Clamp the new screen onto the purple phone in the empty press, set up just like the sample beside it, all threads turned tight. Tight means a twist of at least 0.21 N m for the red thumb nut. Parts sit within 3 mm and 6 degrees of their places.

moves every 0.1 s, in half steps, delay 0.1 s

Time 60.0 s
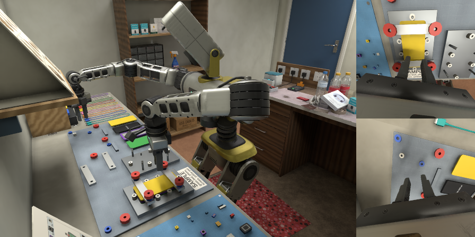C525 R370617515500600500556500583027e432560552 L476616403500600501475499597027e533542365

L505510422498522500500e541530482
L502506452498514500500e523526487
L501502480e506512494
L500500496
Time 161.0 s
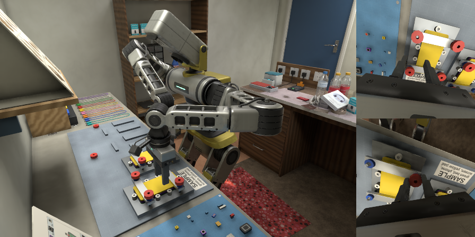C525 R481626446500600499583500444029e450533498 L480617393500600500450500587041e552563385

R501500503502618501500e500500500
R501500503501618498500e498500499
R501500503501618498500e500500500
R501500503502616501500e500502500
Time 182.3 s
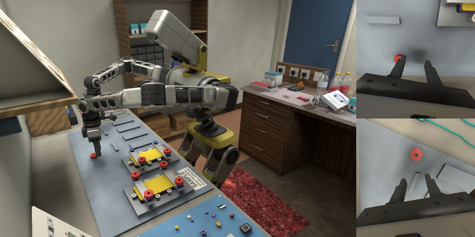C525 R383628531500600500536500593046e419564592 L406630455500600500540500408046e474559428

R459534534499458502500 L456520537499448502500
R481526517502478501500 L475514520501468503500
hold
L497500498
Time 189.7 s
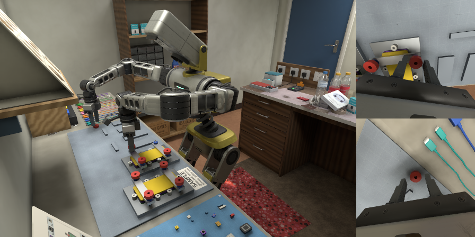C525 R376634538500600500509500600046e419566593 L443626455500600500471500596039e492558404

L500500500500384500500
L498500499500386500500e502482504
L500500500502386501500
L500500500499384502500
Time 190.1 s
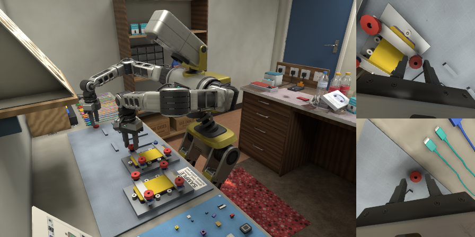C525 R376634538500600500509500600046e419566593 L443626455501600500408501539039e492555405

L500500500500384500500
L500500500500386500500e500480507
L500500500500386500500
L502500501502384501500
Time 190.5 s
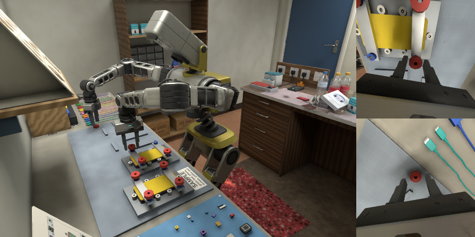C525 R376634538500600500509500600046e420566593 L443626455500600500411500454039e492552406

L500500500502384501500
L500500500500386500500e501476510
L500500500500386500500
L500500500500384500500
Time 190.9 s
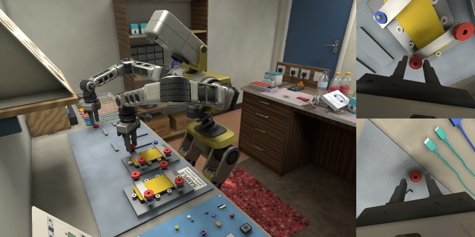C525 R376634538500600500509500600046e420566593 L443626456500600500478500402039e492548408

L500500500500384500500
L500500500500386500500e500474516
L500500500500386500500
L500500500500384500500
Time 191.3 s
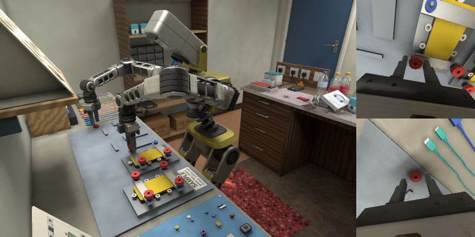C525 R376634538500600500509500600046e419566593 L443626455500600500561500421039e492543411

L500500500502384501500
L500498500502386501500
L500500500500386500500e500468528
L500500500500394500500
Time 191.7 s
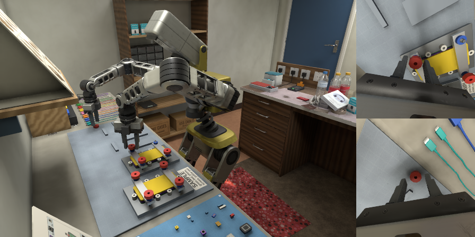C525 R376634538500600500509500600046e419566593 L443626455500600500600500497039e492538414

L500500500500434500500
L500500500501486498485
L500500500500546500500
L500500500500594500500
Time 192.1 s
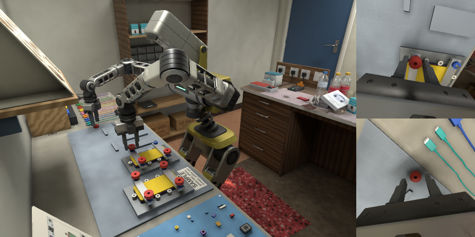C525 R376634538500600500509500600046e420566593 L443626455500600500589500545037e492534418

L500500500500614500500
L500500500500616500492
L500500500500616500500
L500500500500616500500
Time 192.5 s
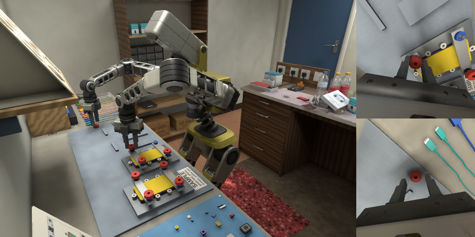C525 R376634538500600500509500600046e420566593 L443626455500600500595500468029e492540413

L500500500500614500500e498520487
L500500500500614500500
L500500500499616502500
L500500500499616502500
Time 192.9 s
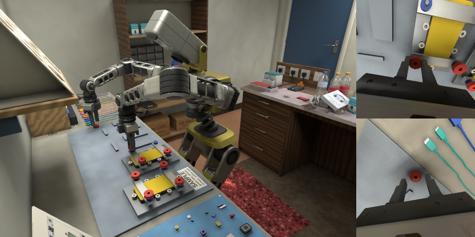C525 R376634538500600500509500600046e420566593 L443626455500600500536500407029e492545409

L500500500500616500500
L500500500500616500500
L500500500499616502500e500512496
L500500500497616501500
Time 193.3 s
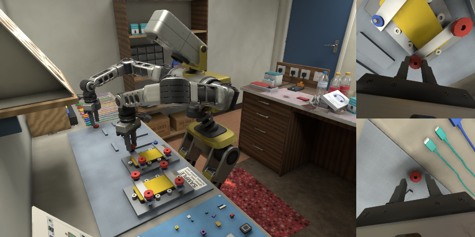C525 R376634538500600500509500600046e419566593 L443626455500600500451500413029e492550406

L500500500498616499500
L500500500500616500500
L500500500500616500500
L500500500500616500500e499510497
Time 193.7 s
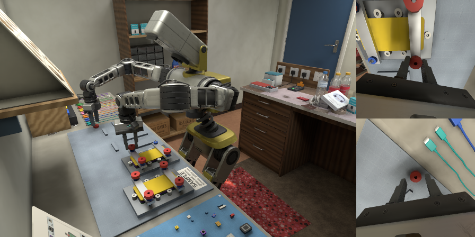C525 R376634538500600500509500600046e420566593 L443626455500600500401500483029e492554405

L500500500500616500500
L500500500499616502500
L500500500499616502500
L500500500500616500500
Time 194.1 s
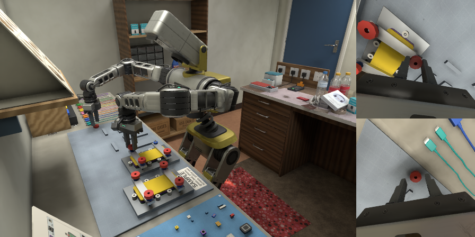C525 R376634538500600500509500600046e420566593 L443626455500600500424500565029e492557404

L500500500500616500500e498508499
L500500500500616500500
L500500500500616500500
L500500500499606502500
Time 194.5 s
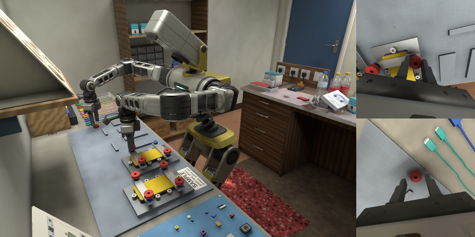C525 R376634538500600500509500600046e420566593 L443626455500600500502500600029e492560403

L500500500499566502500
L500500500500524500500
hold
hold
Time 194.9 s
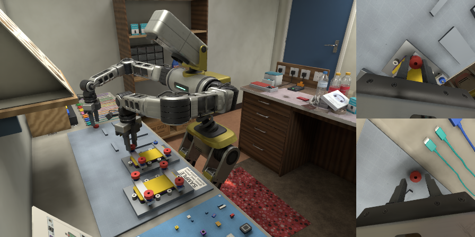C525 R376634538500600500509500600046e419566593 L443627455500600500551500586029e492562403

L500500500500452500510e501486503
L500500500500402500500
L500500500500384500500
L500500500500384500500
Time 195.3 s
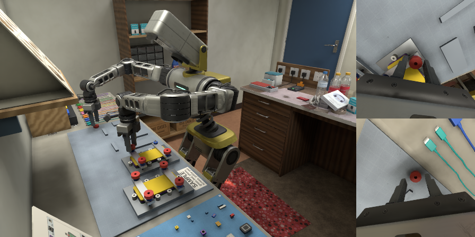C525 R376634538500600500509500600046e419566593 L443627455500600500518500598039e492560403

L500500500500384500500
L500500500500384500500e500484504
L500500500502384501500
L500498500502384501500
